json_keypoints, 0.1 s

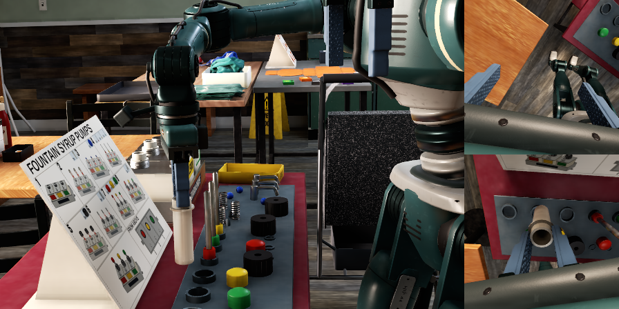R 477 25 174, 0 0 -100, -7 -100 0, 29. L 321 340 410, 0 0 -100, 0 -100 0, 110. Base. Camera 679 1116 499, -25 -94 -23, -96 26 -3
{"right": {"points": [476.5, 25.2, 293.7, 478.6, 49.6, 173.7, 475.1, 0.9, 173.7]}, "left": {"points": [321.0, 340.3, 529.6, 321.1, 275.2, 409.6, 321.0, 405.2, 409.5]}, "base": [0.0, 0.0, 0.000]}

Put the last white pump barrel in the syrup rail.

{"right": {"points": [470.1, -25.2, 309.7, 470.4, -15.8, 189.6, 469.2, -36.3, 189.8]}, "left": {"points": [321.1, 340.3, 529.6, 321.1, 275.4, 409.6, 321.1, 405.4, 409.6]}, "base": [-0.2, -0.1, 0.000]}
